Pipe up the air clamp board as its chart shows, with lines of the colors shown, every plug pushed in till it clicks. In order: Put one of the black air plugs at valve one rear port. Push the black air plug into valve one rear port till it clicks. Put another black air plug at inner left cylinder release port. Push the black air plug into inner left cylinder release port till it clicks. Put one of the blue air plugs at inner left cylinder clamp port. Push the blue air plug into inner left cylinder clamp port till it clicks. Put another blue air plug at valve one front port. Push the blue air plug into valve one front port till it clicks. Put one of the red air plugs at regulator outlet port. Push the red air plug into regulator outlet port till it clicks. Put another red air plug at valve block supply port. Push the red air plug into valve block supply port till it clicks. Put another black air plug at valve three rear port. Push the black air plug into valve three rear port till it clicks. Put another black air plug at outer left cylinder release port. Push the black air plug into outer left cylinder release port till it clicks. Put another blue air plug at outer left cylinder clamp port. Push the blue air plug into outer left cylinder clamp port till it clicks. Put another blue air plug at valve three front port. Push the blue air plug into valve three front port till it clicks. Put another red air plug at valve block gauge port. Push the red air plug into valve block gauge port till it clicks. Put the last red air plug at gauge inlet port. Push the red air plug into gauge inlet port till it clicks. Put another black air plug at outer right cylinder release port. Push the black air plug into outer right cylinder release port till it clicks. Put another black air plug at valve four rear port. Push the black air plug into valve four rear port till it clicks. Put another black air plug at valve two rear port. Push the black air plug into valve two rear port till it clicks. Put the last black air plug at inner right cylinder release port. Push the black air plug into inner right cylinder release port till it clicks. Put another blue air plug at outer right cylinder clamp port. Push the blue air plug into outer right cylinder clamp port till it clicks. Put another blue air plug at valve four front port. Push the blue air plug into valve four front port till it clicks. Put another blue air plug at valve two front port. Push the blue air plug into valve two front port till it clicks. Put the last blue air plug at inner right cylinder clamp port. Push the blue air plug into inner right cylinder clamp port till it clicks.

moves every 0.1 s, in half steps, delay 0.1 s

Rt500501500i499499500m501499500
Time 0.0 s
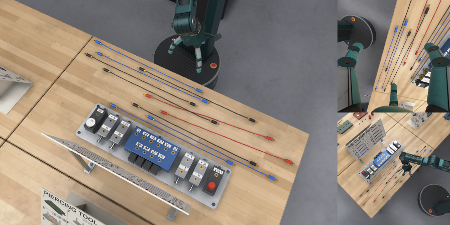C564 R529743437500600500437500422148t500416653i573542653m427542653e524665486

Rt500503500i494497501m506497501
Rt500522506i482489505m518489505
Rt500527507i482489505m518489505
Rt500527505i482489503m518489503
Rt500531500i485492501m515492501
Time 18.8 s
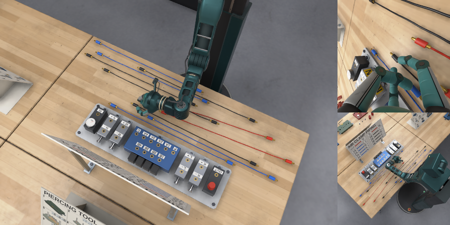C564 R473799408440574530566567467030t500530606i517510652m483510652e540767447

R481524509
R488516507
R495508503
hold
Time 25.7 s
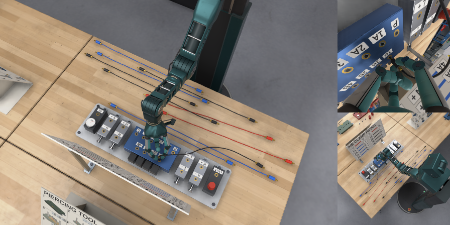C564 R498789342514568428511427432021t500529606i512507652m488507653e523753428

hold
hold
hold
R500506500
R500510500
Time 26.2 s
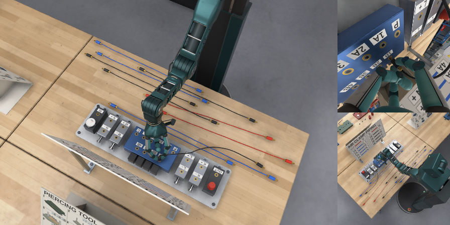C564 R498789342514568428511427432021t500529606i512507652m488507653e523753428

R500512500
R500512500500500500500
R500512500
hold
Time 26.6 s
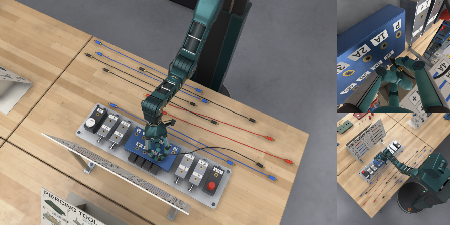C564 R498790342514568428511427433021t500529606i512507652m488507653e523753428

hold
hold
Ri504502499m496502499
Rt500500498i507504499m493504499
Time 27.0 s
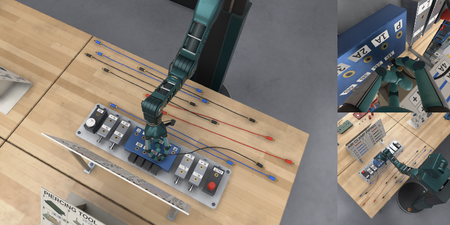C564 R498790342514568428511426433021t500529606i512507652m488507653e523753428

Ri507504499m493504499
Ri507504500m493504500
Ri502501501m499501501
Ri499499501m502499501
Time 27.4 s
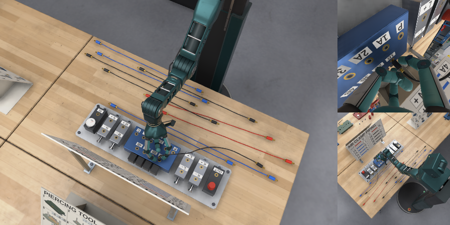C564 R498791342514568428511427433033t500529604i520511651m480512652e523753428

Rt500500501
hold
Rt500500502
hold
hold
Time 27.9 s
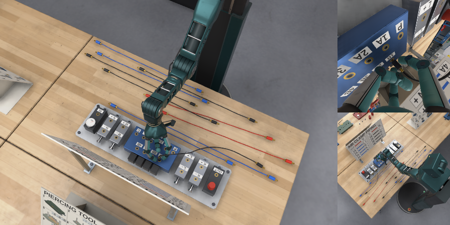C564 R498791342514568428511427433030t500529606i518510652m483510652e523753428

R501490498504502501500
R501480496508502502500
R499476496509502505500
R499478496507502504500
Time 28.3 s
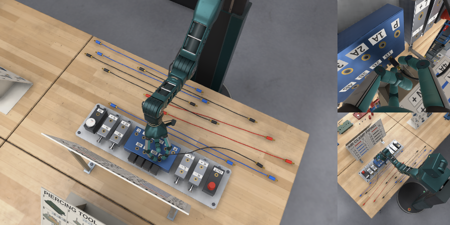C564 R498788342512572431511430429030t500529607i518510652m483510652e523751426

R501486498506502502500
hold
R500500500500500500500
hold
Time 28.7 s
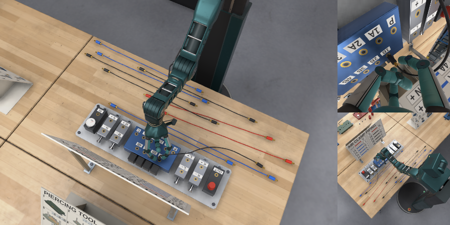C564 R498786342510573433511432428030t500529607i518510652m483510652e523750424

Ri492496501m508495500
Ri491495499m510494498
Ri489494497m511493497
Ri490494496m509495496
Ri487493494m513493494
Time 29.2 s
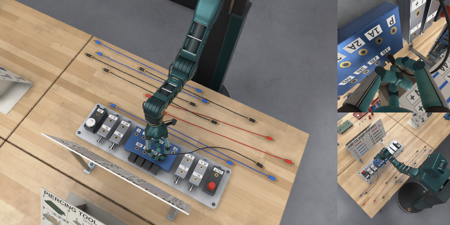C564 R498786342510573432511432428018t500529607i511506652m491505652e523750424

Rm513492493
Rm515492491
Rt500500497i488493493m516491489
hold
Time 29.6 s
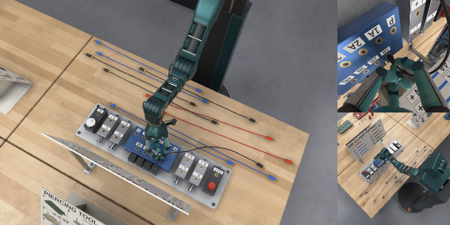C564 R498786342510573432511432428017t500529607i510506652m492505652e523750424

hold
hold
hold
hold
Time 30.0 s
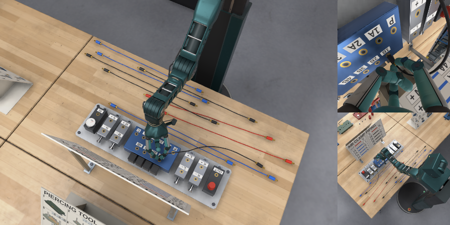C564 R498786342510573432511432428017t500529604i510506652m492505651e523750424

hold
hold
R500502500
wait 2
R501506498
R502512499
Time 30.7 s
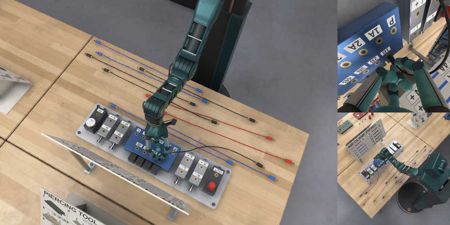C564 R498786342510573432511432428017t500529604i510506652m492505651e523750424

R502518501
R502522501
R500524500
R500528500
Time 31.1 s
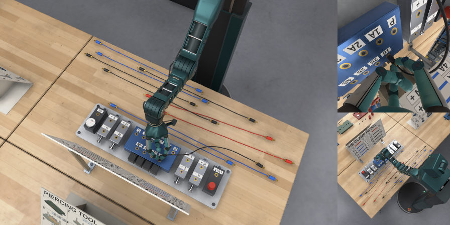C564 R498787342510572431511431429017t500529604i511506653m493504650e523750425

hold
hold
hold
hold
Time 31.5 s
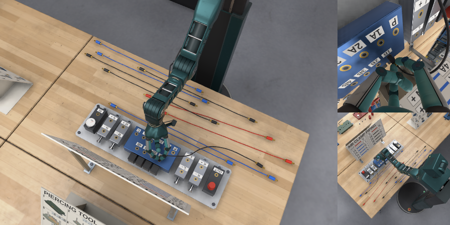C564 R498788341510572431511430429016t500529604i511506653m493504650e523751425

R502512501
R502506501
R502500501
R502496501
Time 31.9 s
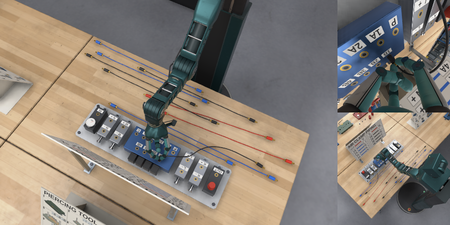C564 R498788342510573432511431428017t500529604i511506653m493504650e523751425

R502494501
hold
hold
Rt500500503i505503500m492504500
Rt500500502i508504499
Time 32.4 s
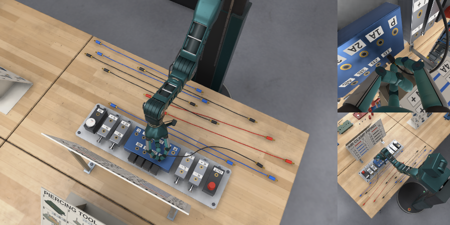C564 R498788342510573433511432428017t500529604i511506653m493504650e523750424

Rt500500499m492504499
Ri506503500m492505500
Ri501501501m495503502
Rm498501503
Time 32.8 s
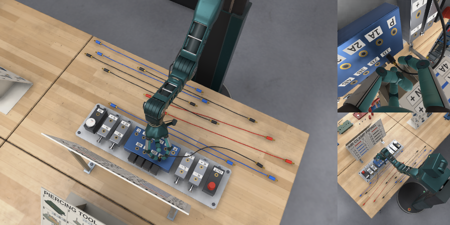C564 R498787342510573432511432428030t500529604i519511652m484509650e523750424

Ri498499500
Rt500500501
Rt500500502
Rt500500502
Rt500500502
hold
R499498502
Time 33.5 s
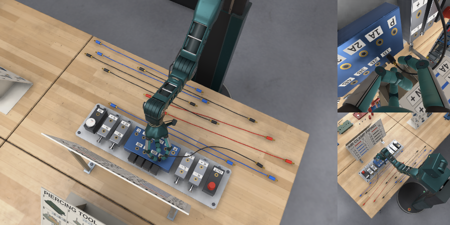C564 R498787342510573432511432428029t500529606i517510652m483510652e523750424

R499488510498500499500
R497476518494500500500
R498466524482500503500
R500454529470502502500
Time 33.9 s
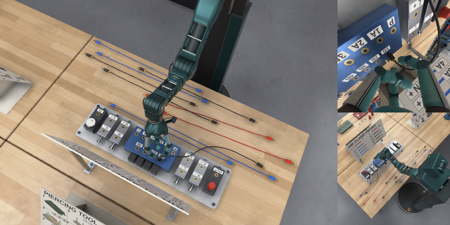C564 R498782345510569428512428432029t500529607i517510652m483510652e524753428

R514432531460512493500
R534416526457524482500
R557426511466534466500
R575450500478540452500
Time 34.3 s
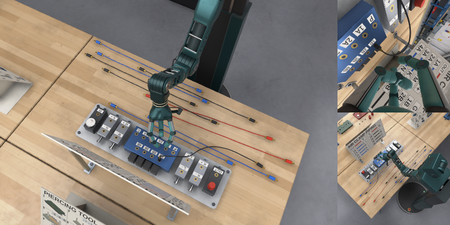C564 R504766349503546411492412454029t500529607i517510652m483510652e528762439

R584476490492540446500
R586496488503538443500
R589510487512536441500
R588520489518534441500
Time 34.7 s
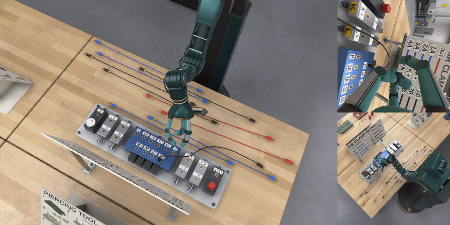C564 R522764347495547412446425463029t500529607i517510652m483510652e535764440

R590526489522532442500
R590528489524530442500
R589532491528530441500
R589534491528530441500
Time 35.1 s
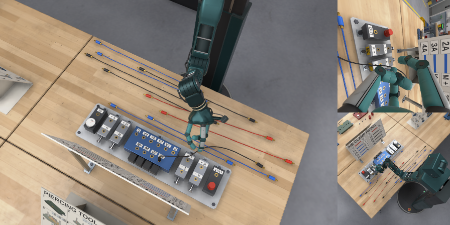C564 R542770345499564423413462470029t500529607i517510652m483510652e540763438

R591536492530528442500
R591538494530528444500
R591540494530528444500
R593542494530528444500
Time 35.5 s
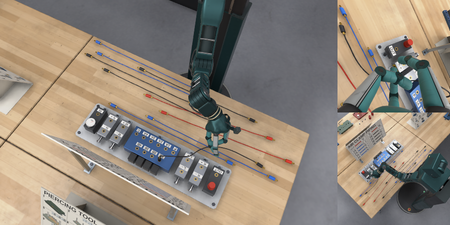C564 R562779344513577438401506487029t500529607i517510652m483510652e545763437

R593542494532528444500
R593544494532528442500
R593546494532528442500
R590546496531528446500
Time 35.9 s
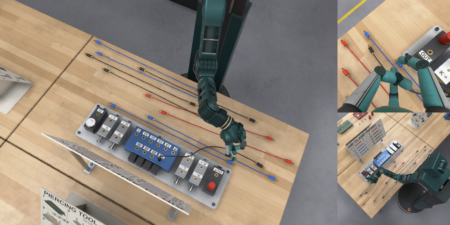C564 R583788343535581453412546513029t500529607i517510652m483510652e549764437

R588546497530528450500
R579542499527526455500
R558532499522520467500
R534520499514514479500
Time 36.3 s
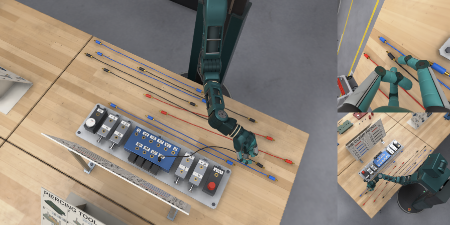C564 R600797343553576461435565539029t500529607i517510652m483510652e553764438

R515510498
hold
R500500500498500499500
R498500501
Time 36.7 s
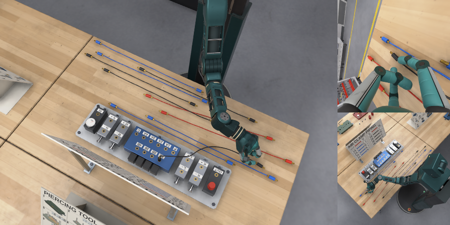C564 R602798343555574462439567543029t500529607i517510652m483510652e554764438

hold
hold
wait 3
R500498500
hold
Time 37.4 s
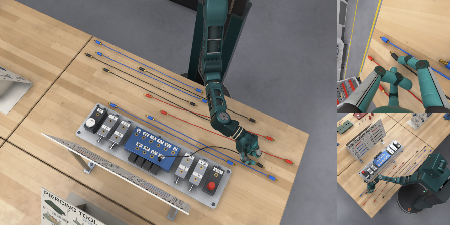C564 R602798343555574461439567542029t500529607i517510652m483510652e553764438

R500498500
hold
hold
R507506496501502502500
R513512491505502505500
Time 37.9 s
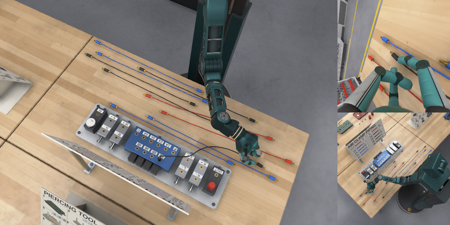C564 R602798343555574461439567543029t500529607i517510652m483510652e554764438

R518520486506502508500
R523524484506502508500
R520524487
R513518491501502502500
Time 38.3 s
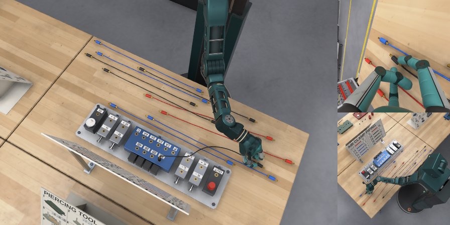C564 R606802340550579464436562546029t500529607i517510652m483510652e556762434

R505510497
hold
Ri501501501
Rm498501501
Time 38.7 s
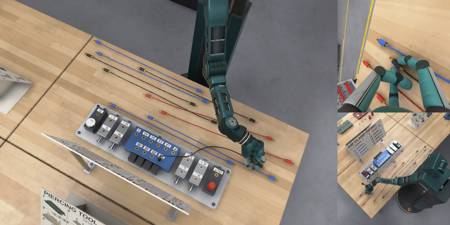C564 R607804339549579464436561547028t500529607i516510652m484509652e557761433

Ri502501502
Ri503502502m497502502
Ri492496501m508496501
Ri487493495m512493496
Rm510494496
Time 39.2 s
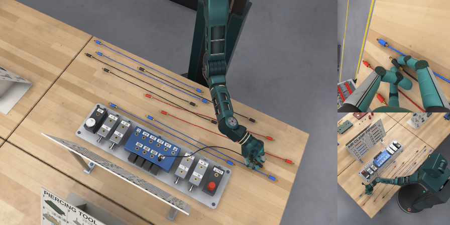C564 R607804339549579463436561547024t500529607i513508653m486508653e557761433

Ri492497496m506498497
Ri493497496m506498497
Ri493497497m506498498
Ri493497497m506498498
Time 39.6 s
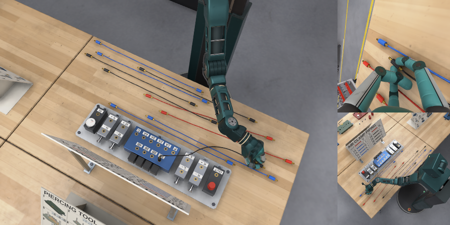C564 R607804339549579464436561547022t500529607i512507653m487507653e557761433

hold
hold
hold
R501498498
R501496498
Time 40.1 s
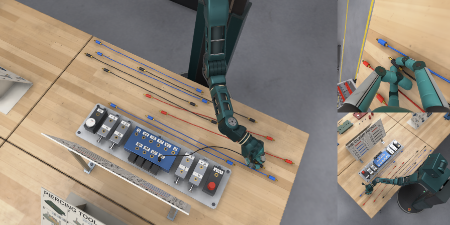C564 R607804339549579464436561547022t500529607i512507653m487507653e557761433

hold
Rt500500498
hold
Rt500500499
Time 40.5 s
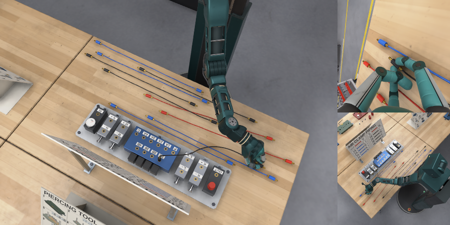C564 R607804339549579464436561547022t500529605i512507653m487508653e557761433

Ri491495496m508495498
Rt500500501i484491490m516491490
hold
Rt500500501i487493492
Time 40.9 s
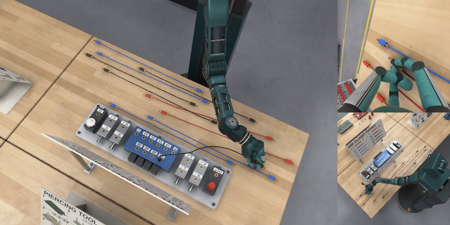C564 R607803339549579464436561547020t500529606i509505651m488507653e557761433

Ri488494493m515492491
Rt500500498i489494493
hold
hold
